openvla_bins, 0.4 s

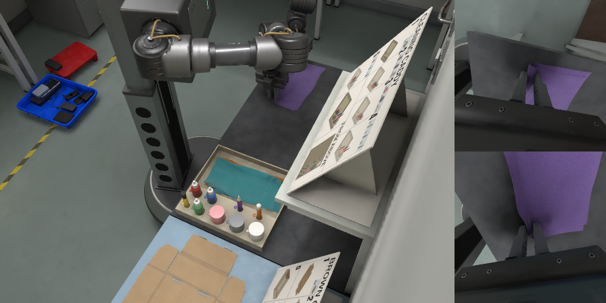R 173 -207 1693, 13 62 78, 87 30 -39, 13. L 276 -348 1789, 13 61 78, 87 30 -39, 14. Base. Camera 1253, -8 -60 -80

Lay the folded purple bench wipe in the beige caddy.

131 129 127 128 128 128 18 131 129 127 128 128 128 18 128 128 128
